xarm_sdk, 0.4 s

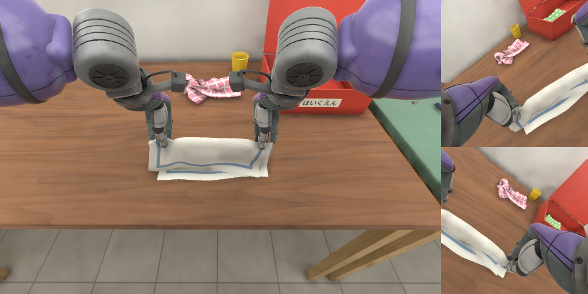R 498 -87 100, -23 0 -97, 97 1 -23, 0, tips 15 33 125, 21 47 124, 4 48 125, -13 47 121. L 497 121 100, -23 0 -97, -97 0 23, 0, tips 15 -40 123, 21 -55 125, 4 -55 125, -13 -51 122. Base. Head 0 49. Camera 191 0 426, 66 0 -75, 0 -100 0
right.set_servo_cartesian([498.3, -87.2, 100.1, -166.7, 0.2, 90.4])
right.set_gripper_position(0)
right.move_thumb(14.7, 32.6, 124.6)
right.move_index(21.0, 46.7, 124.4)
right.move_middle(4.1, 47.6, 124.7)
right.move_ring(-12.8, 47.3, 121.2)
left.set_servo_cartesian([496.7, 120.7, 99.9, 166.8, 0.1, -89.8])
left.set_gripper_position(0)
left.move_thumb(15.1, -40.0, 123.3)
left.move_index(21.1, -55.2, 125.2)
left.move_middle(4.4, -54.6, 125.0)
left.move_ring(-12.9, -50.7, 122.1)
base.move(0.0, 0.0, 0.0)
head.move(0.0, 48.8)

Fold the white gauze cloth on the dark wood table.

right.set_servo_cartesian([515.8, -87.0, 82.1, -162.9, 0.1, 90.4])
right.set_gripper_position(4)
right.move_thumb(16.2, 47.6, 120.4)
right.move_index(20.0, 40.1, 121.6)
right.move_middle(4.4, 44.2, 122.9)
right.move_ring(-12.7, 47.2, 121.1)
left.set_servo_cartesian([513.8, 120.8, 82.3, 162.7, -0.3, -89.5])
left.move_thumb(16.2, -49.2, 119.9)
left.move_index(20.6, -49.2, 123.0)
left.move_middle(4.5, -51.5, 123.7)
left.move_ring(-12.8, -51.3, 121.9)
base.move(0.2, -0.3, 0.0)
